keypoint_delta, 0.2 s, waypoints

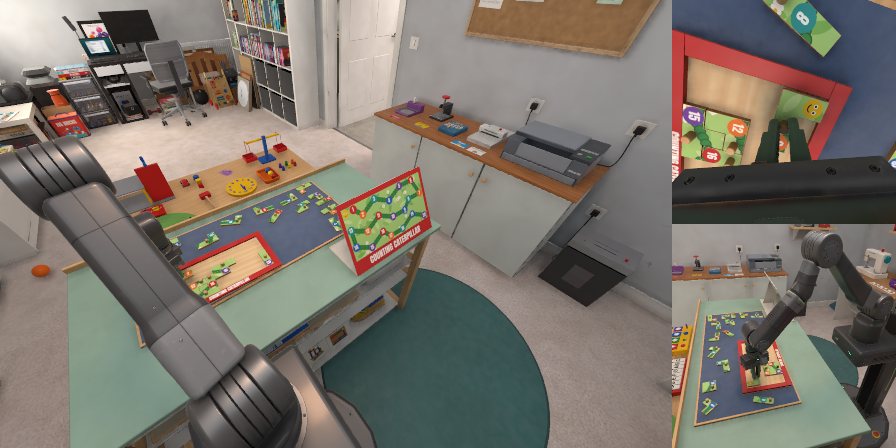R -536 730 515, 0 100 -1, -85 0 53, 11. Base. Head -38 44. Camera 1538, 0 69 72, 100 0 0

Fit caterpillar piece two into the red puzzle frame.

R499506500492500506509500495 B500500500 E501500
